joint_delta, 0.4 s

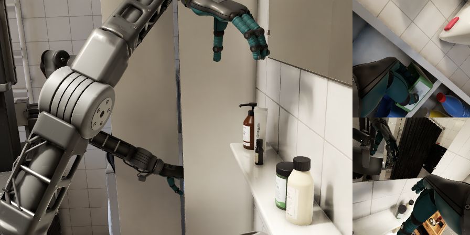R joints 153 1 -120 36 -80 112 -103, 529 -156 1460, 24 0 -97, 48 -87 12, 96, tips 15 -12 123, 21 106 124, 4 106 125, -13 107 122. L joints -27 104 4 110 -143 9 -135, 569 427 877, 42 7 -91, -83 43 -35, 28, tips 15 -25 125, 21 -68 126, 4 -68 125, -12 -69 122. Torso joints 406. Base. Camera 207 -848 1523, 25 94 -25, 96 -26 -4

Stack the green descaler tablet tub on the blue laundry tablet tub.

R500500500499500500500500 L470484529497501505483497t500497500i500503500m500502500r500503500 B500500500
